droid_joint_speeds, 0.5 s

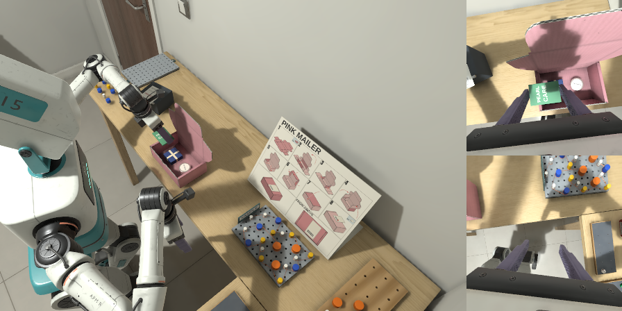R joints 96 63 -72 131 -82 102 -112, 362 -244 131, 17 0 -98, 0 -100 0, 80. L joints 95 50 -77 126 -95 103 -89, 421 206 119, 29 9 -95, 29 -96 0, 79. Torso joints 302. Base. Camera 334 -725 1125, 24 57 -79, 92 -38 0

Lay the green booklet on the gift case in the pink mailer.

[0.01, -0.01, 0.02, -0.01, 0.02, 0.02, 0.00, 0.37, -0.13, -0.28, -0.23, -0.16, -0.27, -0.17, 0.15, 0.41, -0.007, 0.000, 0.000, 0.000]
